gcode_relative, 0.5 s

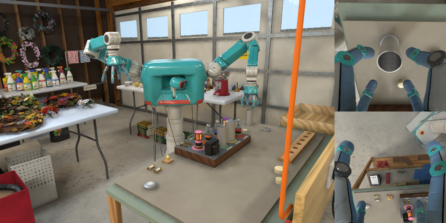R 438 -307 364, 0 0 -100, 0 100 0, 126, tips 0 -73 123, 72 0 123, 0 72 123, -72 0 123. L 225 487 142, 1 0 -100, -9 100 0, 66, tips 0 40 123, 40 0 123, 0 -40 123, -40 0 123. Base. Camera 1766 21 546, -96 -4 -27, -3 100 -4

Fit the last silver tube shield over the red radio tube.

T2 G91 G1 X0.8 Y-0.2 Z-9.9 A0.0 B0.0 C0.0 S58.0
T2 M100 (thumb) 0.0 -4.2 0.4
T2 M100 (index) -4.8 0.0 0.0
T2 M100 (middle) 0.0 4.0 0.1
T2 M100 (ring) 4.4 0.0 0.2
